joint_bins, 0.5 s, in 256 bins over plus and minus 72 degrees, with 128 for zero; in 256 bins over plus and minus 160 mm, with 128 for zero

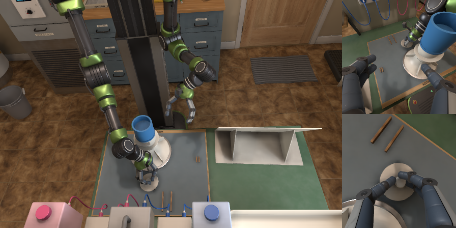R joints -20 29 38 41 -60 46, 633 37 845, 46 11 -88, 55 -82 19, 10, tips 0 -14 144, 12 6 143, -12 19 146. L joints 26 -21 124 58 -107 29, 421 197 1055, 69 -32 -65, -50 -86 -10, 97, tips 0 58 146, 12 -56 146, -12 -56 146. Torso joints 788. Base. Camera 1101 234 1983, -60 -6 -80, 2 100 -9

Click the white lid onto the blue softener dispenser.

127 114 169 122 113 146 0 128 128 128 128 128 128 128 128 128 128 128 128 128 128 128 196 128 128 128 128 128 128 128 128 128 128 128 128 128
